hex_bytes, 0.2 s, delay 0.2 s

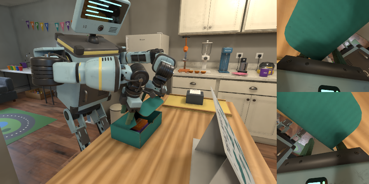R -60 294 575, -28 94 21, 37 31 -88, 62. L 53 299 754, -37 90 21, -93 -38 -1, 63. Base. Camera 1274, 0 30 95, 100 1 0

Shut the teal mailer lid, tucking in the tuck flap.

7CE7DF7E37BE8698706F68028078027EC8047FD700800800800
